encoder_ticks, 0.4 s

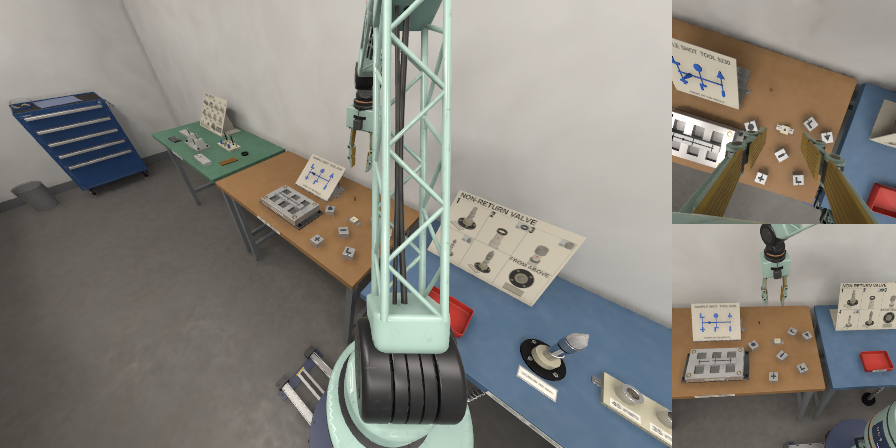R joints 49 37 90 0 52 -148, 576 -623 315, 0 0 -100, -99 -17 0, 68. Torso joints 225. Camera 35 148 819, 49 -54 -69, -74 -67 0
2602,2470,3077,2046,2644,359,68,225

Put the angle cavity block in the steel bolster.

2595,2454,3168,2046,2570,347,68,225
